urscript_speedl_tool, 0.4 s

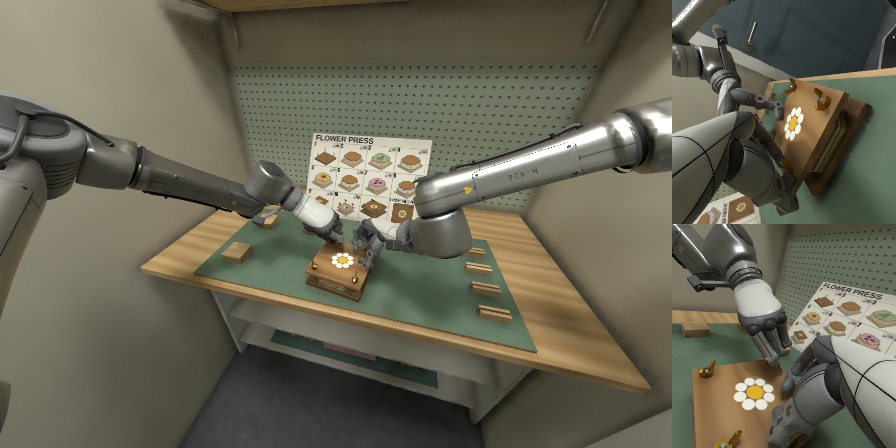R 55 384 433, -43 90 11, -31 -25 92, 10, tips 16 30 125, 19 65 124, 7 47 80, -11 43 71. L -11 387 494, 34 87 35, -82 9 56, 3, tips 18 -38 121, 18 -66 125, 7 -47 73, -11 -45 65. Base. Head 1 34. Camera 455, 0 56 83, 100 0 0

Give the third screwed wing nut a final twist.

speedl(in_tool([-0.004, -0.005, 0.010, 0.00, 0.00, 0.00]), a=5) # right
rq_move(218) # right
set_thumb([0.002, 0.014, -0.003]) # right
set_index([0.000, 0.000, 0.000]) # right
set_middle([0.000, 0.000, 0.000]) # right
set_ring([0.000, 0.000, 0.000]) # right
speedl(in_tool([0.000, 0.000, 0.000, 0.00, 0.00, 0.00]), a=5) # left
rq_move(254) # left
set_thumb([0.000, -0.012, -0.004]) # left
set_index([0.003, 0.009, -0.005]) # left
set_middle([0.000, 0.000, -0.005]) # left
set_ring([0.000, -0.003, -0.002]) # left
set_base([0.000, 0.000, 0.000])
set_head([0.00, 0.00])
